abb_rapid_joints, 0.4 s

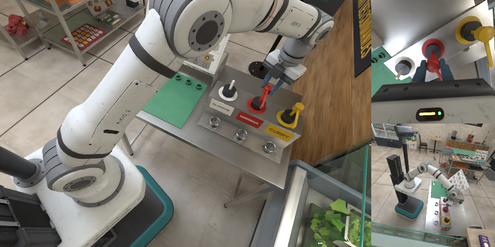R joints 16 38 72 0 70 -10, 672 -177 234, -1 0 -100, -10 -100 1, 30. Torso joints 445. Base. Camera 124 -259 687, 41 32 -85, 72 -69 9
MoveAbsJ [16.0,38.0,71.7,-0.4,70.5,-10.3], vmax, fine, tool0;
g_MoveTo 29.8;
Set_torso [445.4];
Set_base [0.0,0.0,0.0];

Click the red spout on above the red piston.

MoveAbsJ [16.0,38.4,72.5,-0.4,69.3,-10.8], vmax, fine, tool0;
g_MoveTo 0.2;
Set_base [0.1,0.0,0.0];
